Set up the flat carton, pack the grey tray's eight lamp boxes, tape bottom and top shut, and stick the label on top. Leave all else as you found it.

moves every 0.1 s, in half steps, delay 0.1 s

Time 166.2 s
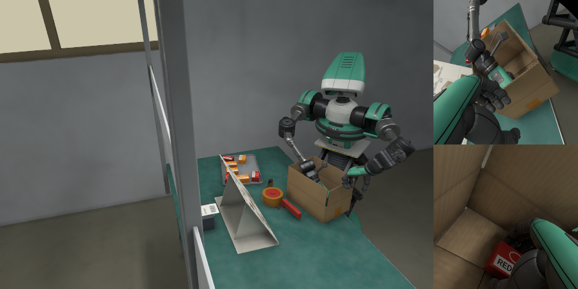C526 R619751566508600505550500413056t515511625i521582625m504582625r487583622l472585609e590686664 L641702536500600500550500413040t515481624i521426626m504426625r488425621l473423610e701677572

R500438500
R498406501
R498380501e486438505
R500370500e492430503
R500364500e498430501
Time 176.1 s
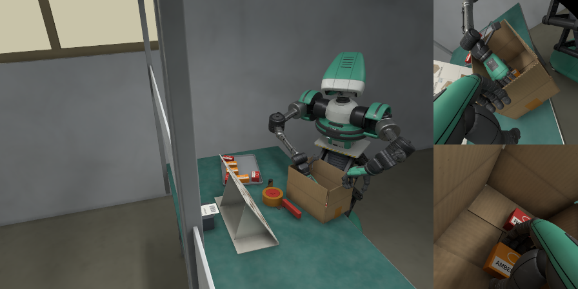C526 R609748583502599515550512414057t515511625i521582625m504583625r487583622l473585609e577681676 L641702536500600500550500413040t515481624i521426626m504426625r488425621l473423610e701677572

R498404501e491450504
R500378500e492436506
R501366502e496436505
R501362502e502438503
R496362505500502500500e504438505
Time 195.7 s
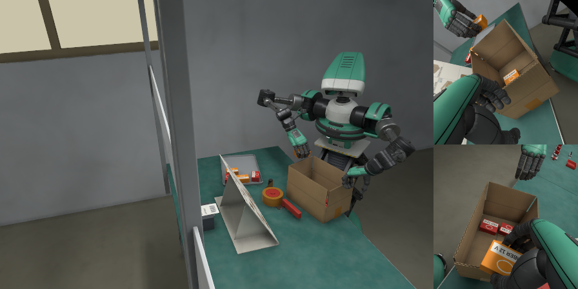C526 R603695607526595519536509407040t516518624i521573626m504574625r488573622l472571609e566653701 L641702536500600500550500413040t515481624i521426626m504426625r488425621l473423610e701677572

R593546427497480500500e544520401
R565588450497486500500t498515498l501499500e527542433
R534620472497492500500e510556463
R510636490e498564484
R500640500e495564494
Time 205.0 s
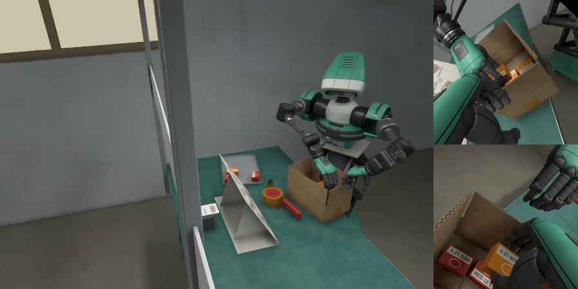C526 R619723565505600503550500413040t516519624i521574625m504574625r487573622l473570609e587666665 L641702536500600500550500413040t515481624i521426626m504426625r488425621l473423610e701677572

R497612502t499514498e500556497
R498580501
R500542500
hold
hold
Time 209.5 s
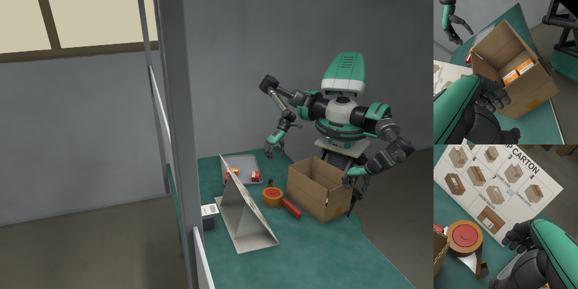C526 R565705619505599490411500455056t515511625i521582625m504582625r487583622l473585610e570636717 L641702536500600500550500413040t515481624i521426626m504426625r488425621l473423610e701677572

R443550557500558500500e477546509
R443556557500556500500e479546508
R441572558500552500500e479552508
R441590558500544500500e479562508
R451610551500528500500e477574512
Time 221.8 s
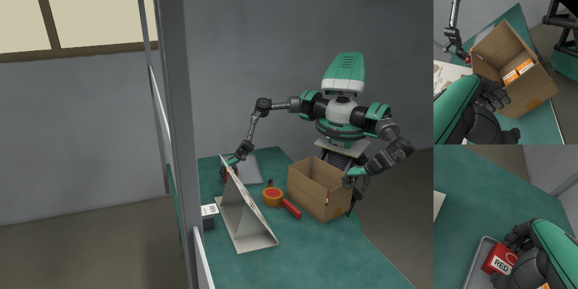C526 R506743636500600495401500511040t516519624i521575625m504574625r487573622l473572610e561667712 L640702536500600500550500413040t515481624i521426626m504426625r488425621l473423610e701677572

R577396460500478500500e504452512
R588410455500466500500e506454511
R598422450502454499500e506460515
R602428447502448499500e506468511
R605432447502444499500e506474505
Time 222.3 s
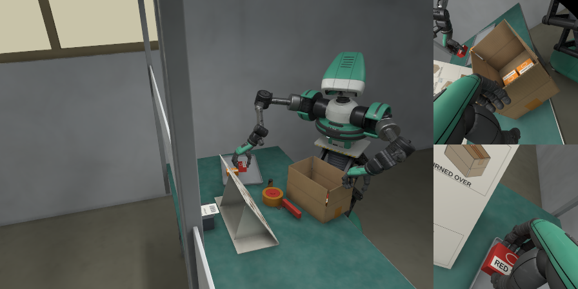C526 R528720625501600495401500484040t516519624i521575625m504574625r487573622l473572610e562656715 L641702536500600500550500413040t515481624i521426626m504426625r488425621l473423610e701677572

R604434446500444500500e508472497
R604436448500444500500
R602436447499444498500
R601442448500444497500
R595452450499444498500e509482478
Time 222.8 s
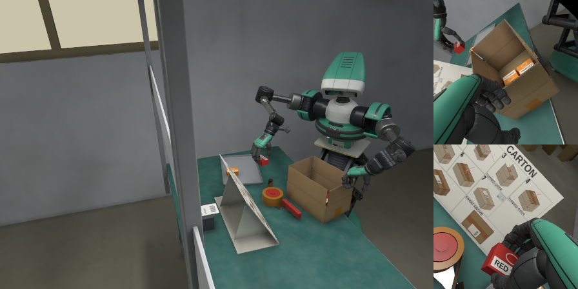C526 R552705612502600496418500443040t516519624i521575625m504574625r487573622l473572610e564651714 L641702536500600500550500413040t515481624i521426626m504426625r488425621l473423610e701677572

R588462455500446500500t498514497i500493499
R582472459500446500500
R576478461499444498500
R570486463499444498500
R568490464499444498500
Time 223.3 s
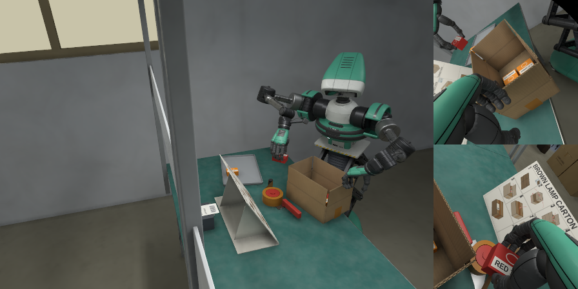C526 R576696600504600498459500409040t515519624i521574625m504574625r487573622l473572610e566650706 L641702536500600500550500413040t515481624i521426626m504426625r488425621l473423610e701677572

R568494464500446500500e507508462
R568494464500446500500e507512460
R567494466499444498500e510514453
R567500466499444498500
R567510466499446498500
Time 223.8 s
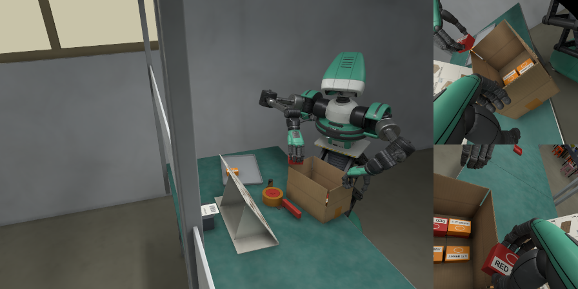C526 R592694592505600500503500400040t515519624i521574625m504574625r487573622l473572610e567652698 L641702536500600500550500413040t515481624i521426626m504426625r488425621l473423610e701677572

R565522467500446500500
R559552469500450500500
R551584475500458500500
R531612485499474498500e507558472
R512624493e500554490
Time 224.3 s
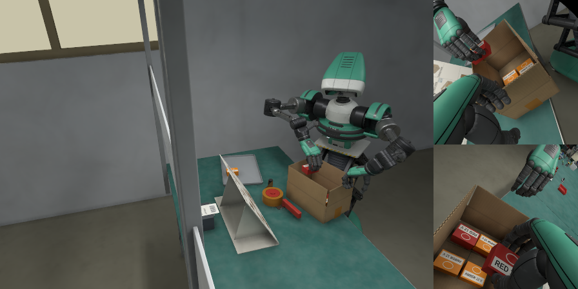C526 R609707583505600503548501412040t515519624i521574625m504574625r487573622l473572610e572666682 L641702536500600500550500413040t515481624i521426626m504426625r488425621l473423610e701677572

R500630500e497556500
R501626502e500556497
R501602502
R501572502
R500536500
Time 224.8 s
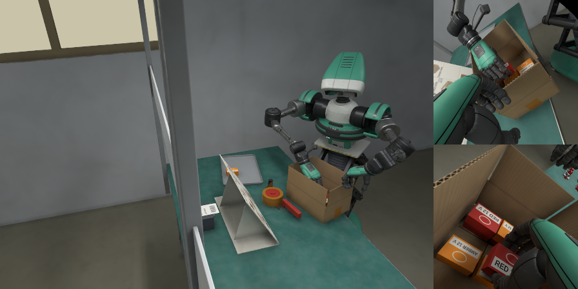C526 R609738583505600503550500413040t515519624i521574625m504574625r487573622l473572610e573678682 L641702536500600500550500413040t515481624i521426626m504426625r488425621l473423610e701677572

R500512500
hold
Rm500496499r501497500
hold
hold
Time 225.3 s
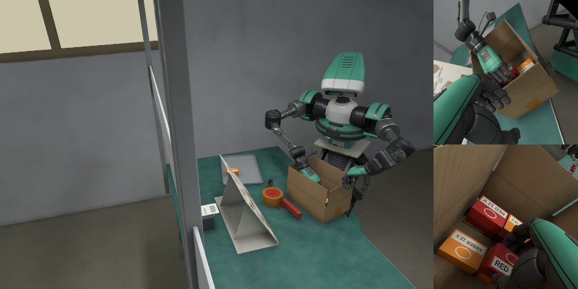C526 R609741583505600503550500413040t514519624i521574625m504574625r487574622l473572610e573679681 L641702536500600500550500413040t515481624i521426626m504426625r488425621l473423610e701677572

Rt500507499i500496499m500498499r500498499
Rt501500500i499500500m500499500r499500500
Rt500499500i500501500m500501500r500501500l500501500
Rt500499500i500502500m500502500r500502500l500502500
Rt500499500i500503500m500503500r500503500l500503500
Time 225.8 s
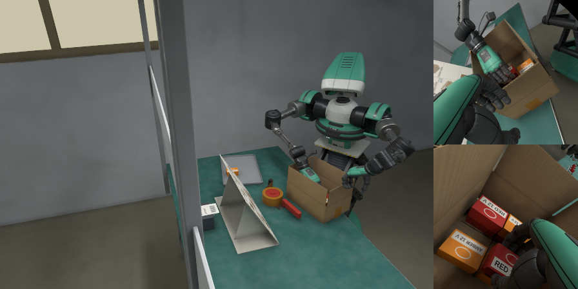C526 R609741583505600503550500413044t515517624i521576625m504575625r487575622l473572610e573679681 L641702536500600500550500413040t515481624i521426626m504426625r488425621l473423610e701677572

Rt500498500i500503500m500503500r500503500l500504500
Rt500494500i500506500m500506500r500508500l500508500
Rl500508500
Rr500505499l500507500
Ri500501500l500504500
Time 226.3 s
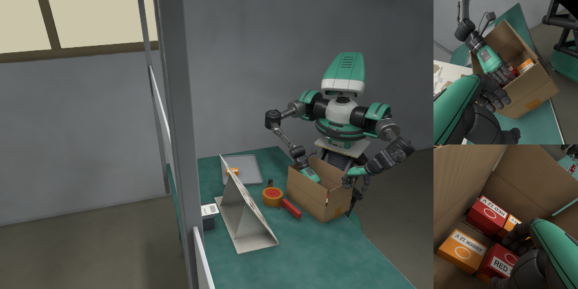C526 R609741583505600503550500413056t515511624i521582625m504582625r487583622l473583610e573679681 L641702536500600500550500413040t515481624i521426626m504426625r488425621l473423610e701677572

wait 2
R500494500
R500482500
R500456500
R500424503
R500396503e497448502
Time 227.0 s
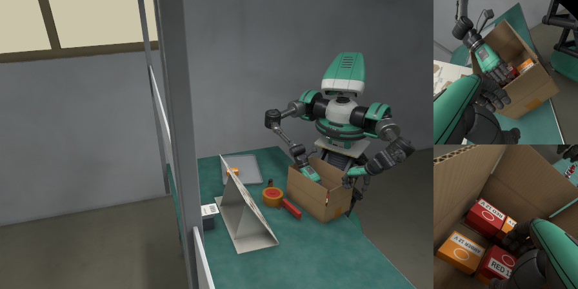C526 R609737583505600503550500413056t515511624i521583625m504582625r487583621l473584610e572677682 L641702536500600500550500413040t515481624i521426626m504426625r488425621l473423610e701677572

R501376502e500438503
R495370504e503438500
R487370510502502499500e500444513
R463386527503506498500
R434416552504512495500
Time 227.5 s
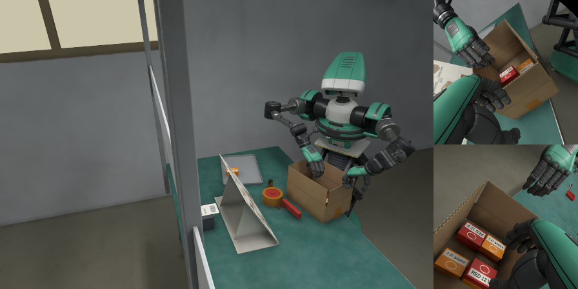C526 R607703584505600502549500413056t515511624i521583625m504582625r487583621l473584610e571661685 L641702536500600500550500413040t515481624i521426626m504426625r488425621l473423610e701677572

R411452571502518493500
R398484580504520492500e463500592
R393504581506520491500
R393514581504520492500
R393526581504518492500
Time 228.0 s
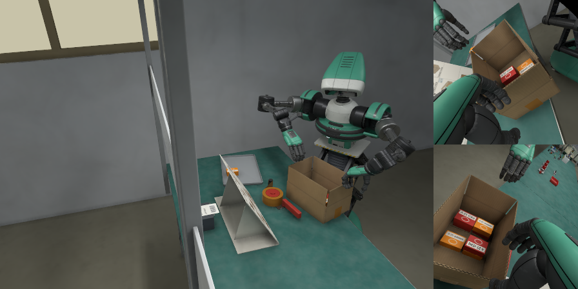C526 R584695603512599504534499406056t515511624i521583625m504582625r487583621l473584610e563662707 L641702536500600500550500413040t515481624i521426626m504426625r488425621l473423610e701677572

R395532580502516493500e486524582
R397536579502514493500e492522573
R399542579504512495500e497520567
R401546578502510496500e500522557
R403548577502510496500e502522550
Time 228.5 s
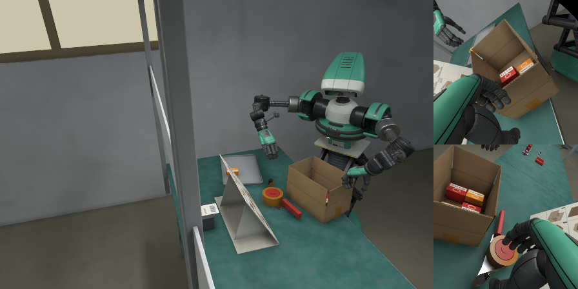C526 R557704623518598504521500402056t515511624i521583625m504582625r487583621l473584610e560668726 L641702536500600500550500413040t515481624i521426626m504426625r488425621l473423610e701677572

R403550577502510496500e503522540
R400550576502510496500e505520536
R400550576502510496500e503518525
R401554575502510496500e503518515
R409562572500508497500e501520504
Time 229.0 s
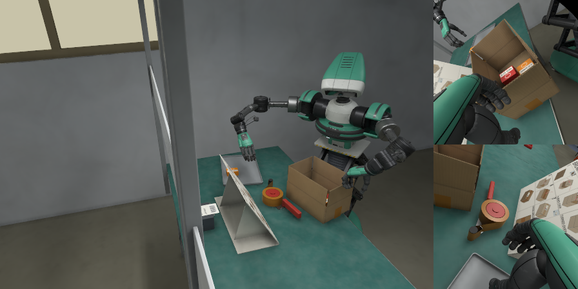C526 R532717643523597503513500401056t515511624i521583625m504582625r487583621l473584610e561674734 L641702536500600500550500413040t515481624i521426626m504426625r488425621l473423610e702677572

R417578566500506497500e500526493
R427592556e499532478
R436604548e498538464
R455586533
R479548518
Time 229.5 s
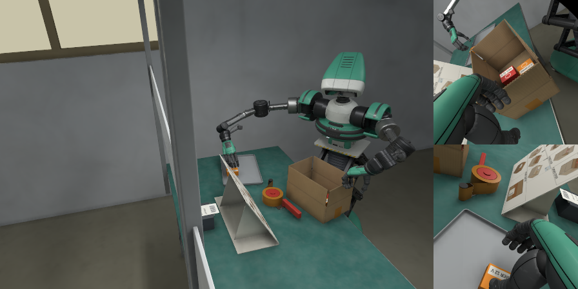C526 R512740658525597502509500400056t515511624i521583625m504582625r487583621l473584610e561682728 L641702536500600500550500413040t515481624i521426626m504426625r488425621l473423610e702677572

hold
hold
hold
hold
R500534497t500503500i500497500m500497500r500497500l500499500
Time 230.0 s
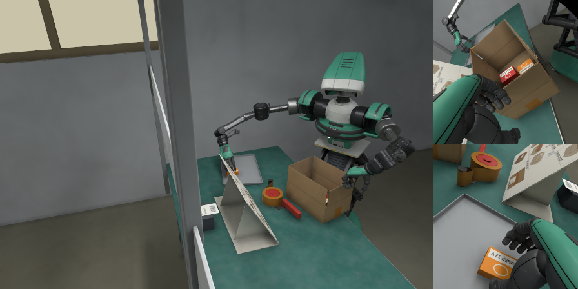C526 R511743659524597502509500400056t515511624i521583625m504582625r487583621l473584610e561682728 L641702536500600500550500413040t515481624i521426626m504426625r488425621l473423610e701677572

R501564494500496500500t500506500i500495500m500495500r500495500l500497500
R502554496
Rt500505500i500495500m500495500r500495500l499497500
Rt500504500i500495500m500495500r500495500l499497500
Rt500504500i500495500m500495500r500495500
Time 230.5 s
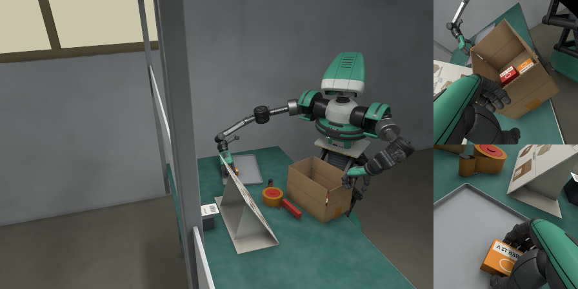C526 R511752659524597503511500401045t515517624i521577625m504576625r487577621l473581610e562687724 L641702536500600500550500413040t515481624i521426626m504426625r488425621l473423610e701677572

R500500500t500499500i500495500m500495500r500495500l500497500
Rt500505500i500498500m501500500r500495500l500493500
Rt501511498i500496499m500500499
Rt501517497i500495499m500499499r500499500
R504492499m500497499r501498500
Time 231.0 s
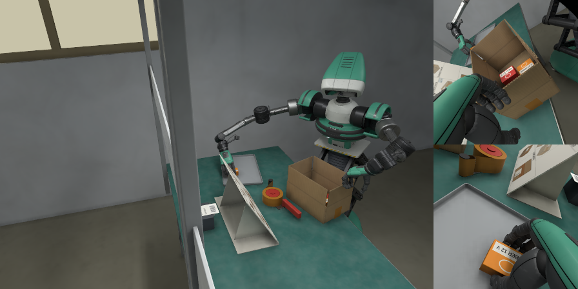C526 R511752659524597503511500401041t516518625i521574625m504574625r487572622l472573610e562687723 L641702536500600500550500413040t515481624i521426626m504426625r488425621l473423610e701677572

R525452487t500515497i500492498m500495499l500498500
R550410470e497456557
R572390457500498500500t499514497r500497499e502450556
R586398451500496500500i500492499e503458540
R594412445500494500500
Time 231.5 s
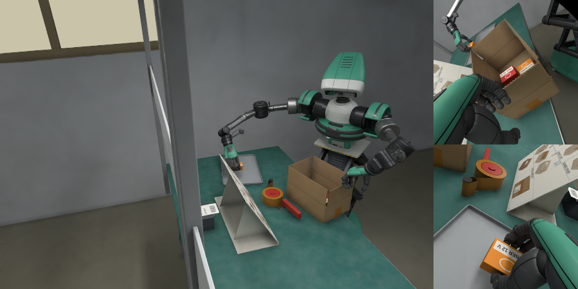C526 R522735652524597503512500401040t516519624i521574625m504573625r487572622l472571610e561678734 L641702536500600500550500413040t515481624i521426626m504426625r488425621l473423610e701677572

R599426439500492500500
R604434436499492498500
R607436436500492497500e497478485
R607436436500490497500e496476478
R607436436500490500500e495476466
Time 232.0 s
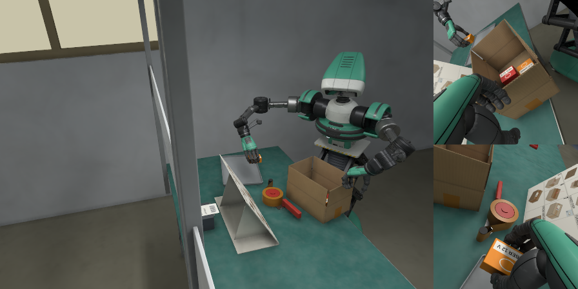C526 R548717636524597505518500402040t516519624i521574625m504573625r487572621l472571610e561672733 L641702536500600500550500413040t515481624i521426626m504426625r488425621l473423610e701677572

R607438436500490500500e496478461
R607436436499490498500t498515498e496474448
R608444438499490498500e498474444
R610446434500490500500e501476434
R612456432500488500500e505476426
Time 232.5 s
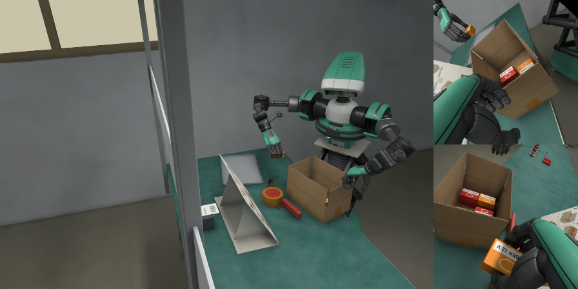C526 R573702621523597507526500403040t515518624i521574625m504573625r487572621l472571610e560667723 L641702536500600500550500413040t515481624i521426626m504426625r488425621l473423610e701677572

R615466430499484498500e511476417
R618478430499482498500e517478413
R619488429500482500500
R618500430500482500500
R613516431499482498500e537498405
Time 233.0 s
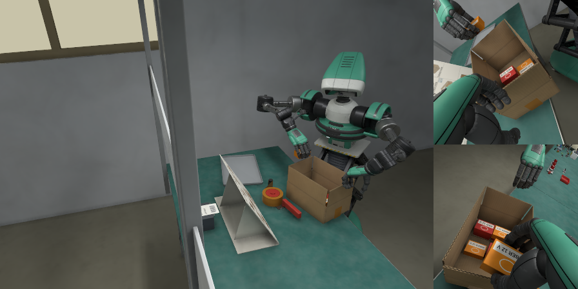C526 R606695602522597511541501409040t515518625i521574625m504573625r487572621l472571610e566661696 L641702536500600500550500413040t515481624i521426626m504426625r488425621l473423610e701677572

R593554444497484500500
R565594460497490500500
R533624481
R510634493499498498500e501560492
R498638501e499558498
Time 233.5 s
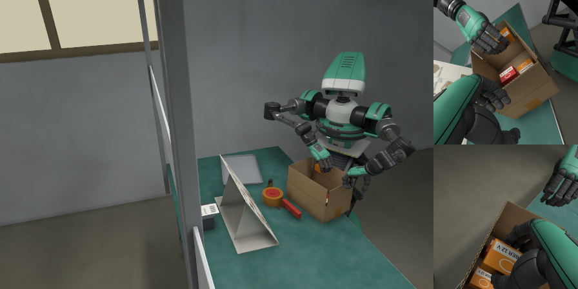C526 R623712591521597513550501413040t515518625i521574625m504573625r487572621l472571610e571668684 L641702536500600500550500413040t515481624i521426626m504426625r488425621l473423610e701677572

R498632501
R498610501
R500578500
R500542503
hold
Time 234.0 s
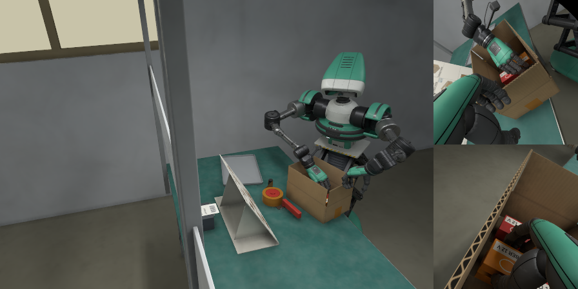C526 R624742591521597512550499414040t515518625i521573625m504573625r487573621l475571609e572682683 L641702536500600500550500413040t515481624i521426626m504426625r488425621l473423610e702677572

Rt498515497m501497500
hold
hold
R500498500
Rt499508499i500496500m500498500r500499500
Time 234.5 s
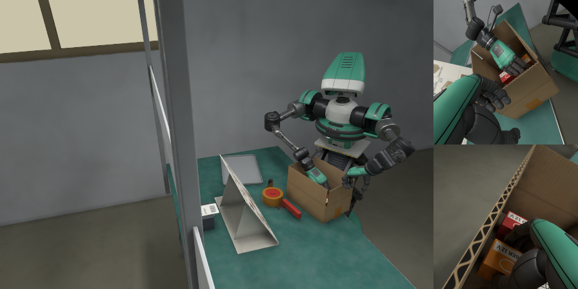C526 R623743591521597513550500414040t515518625i521573625m504574625r487573621l473572610e572683683 L641702536500600500550500413040t515481624i521426626m504426625r488425621l473423610e701677572

Rt501500500i500501500m499500500r500499500l501500500
Rt500499500m500501500r500501500l500501500
Rt500499500i500502500m500502500r500502500l500502500
Rt499498500i500502500m500503500r500503500l499503500
Rt500498500i500503500m500503500r500503500l500503500
Rt500494500i500507500m500507500r500508500l500511500
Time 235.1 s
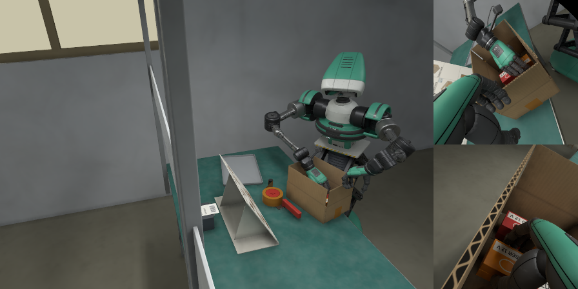C526 R623743591521597513550500413046t515516625i521576626m504576626r487575622l473574610e572683683 L641702536500600500550500413040t515481624i521426626m504426625r488425621l473423610e701677572

Rt500495500i500505500
Rt500497500i500504500
Rl500502499
hold
hold
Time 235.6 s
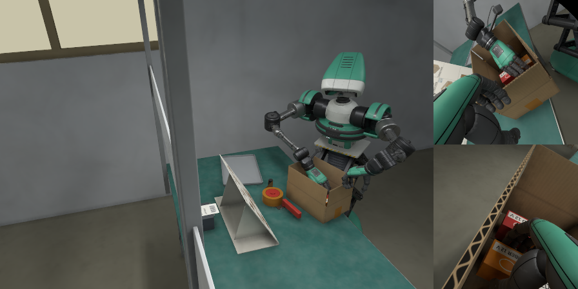C526 R623743591521597513550500413056t515511625i521582626m504582626r487582622l473584609e572683683 L641702536500600500550500413040t515481624i521426626m504426625r488425621l473423610e701677572

R500494500
R500484500
R501460502496500505500e495468504
R501430502492500513500
R505402504488500521500
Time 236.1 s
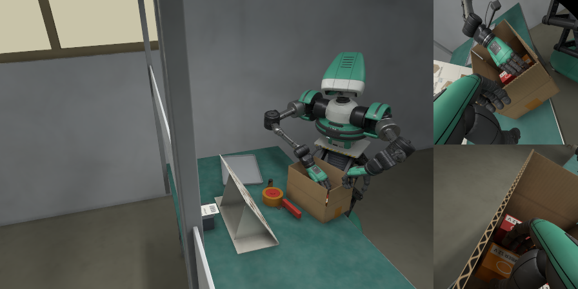C526 R623736591517598510550500413057t515511625i521582626m504582626r487583622l473585609e571677684 L641702536500600500550500413040t515481624i521426626m504426625r488425621l473423610e701677572

R512388506486500528500
R529400509485500526500e502416506
R555436517490500517500e511434494
R543474511e510466493
R493492488500500503500
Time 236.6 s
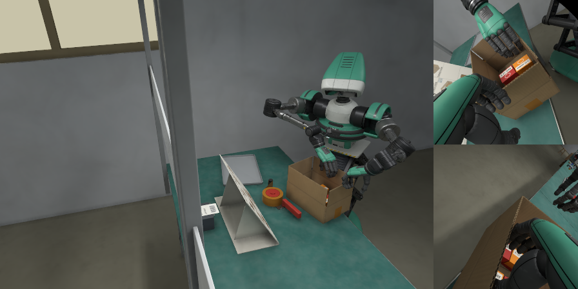C526 R630716593500600500550500413057t515511625i521582626m504582626r487583622l473585609e572660684 L641702536500600500550500413040t515481624i521426626m504426625r488425621l473423610e701677572

R448498466
R431500461
R430498459
R431500461
R433500463e506514488
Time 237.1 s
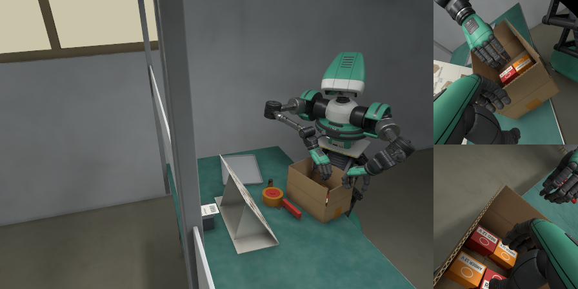C526 R617716585500600500550500413057t515511625i521582626m504582626r487583622l473585609e572664683 L641702536500600500550500413040t515481624i521426626m504426625r488425621l473423610e701677572

R433500463e510512483
R447498469e509510486
R474500485e506506491
hold
R500498500
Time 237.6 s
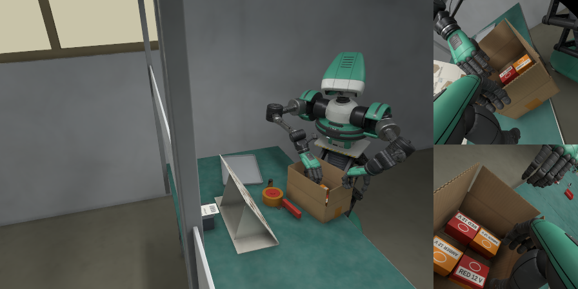C526 R605716578500600500550500413057t515511625i521582626m504582626r487583622l473584609e574667679 L641702536500600500550500413040t515481624i521426626m504426625r488425621l473423610e701677572

hold
R504472502t500505500i500495500m500494500r500494500l499494500
R512424506t500511500i500489500m500488500r500489500l499488500
R505400526502508499500t500511500i500488500m500488500r500488500l500487500e492450523
R484420559503524498500t500511500i500489500r500489500l500494500e474444559
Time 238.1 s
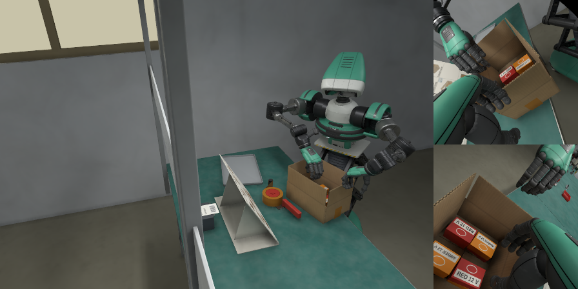C526 R606704579500600500548500412038t515519625i521573626m504572626r487573622l472574609e574661681 L641702536500600500550500413040t515481624i521426626m504426625r488425621l473423610e701677572

R457458589503540498500t500504500i500494500m500494500r500495500l500495500
R438488605505548496500t500504500i500496500r500497500
R432510610508552497500t500503499i500497499m500498499
R431518608508552497500t501509498i500495499m500497499e472490613
R433522604508552497500t500502500i501500500m500499500e484492609
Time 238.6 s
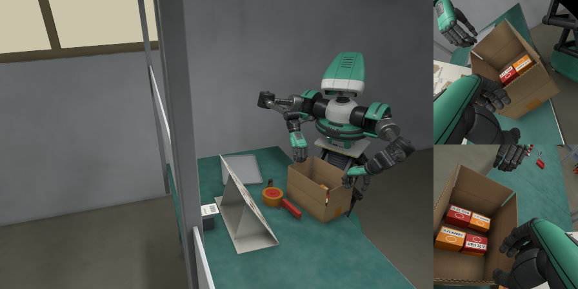C526 R593700602503600503514502401025t515526624i521565625m504567625r487567622l472569609e565655702 L640702536500600500550500413040t515481624i521426626m504426625r488425621l473423610e701677572

R436524602508554497500i500502500e490500604
R438530598508554497500e496510595
R439530592508554497500i500501500m500501500e501512589
R442534590508554497500e505516581
R444536586508554497500e507522574
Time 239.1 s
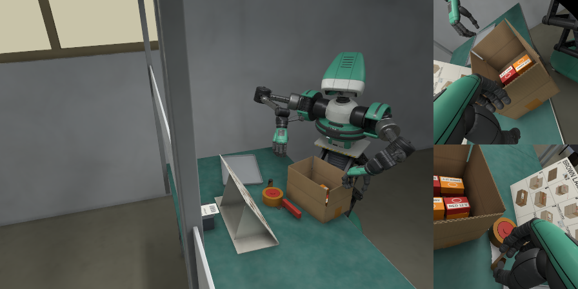C526 R577706627508600505467508406024t515527625i521567625m504566625r487567622l472569609e563656729 L641702536500600500550500413040t515481624i521426626m504426625r488425621l473423610e701677572

R446538582508554497500e510520564
R449544580508554497500
R451546576508554497500
R453552572508554497500
R456554568508552497500
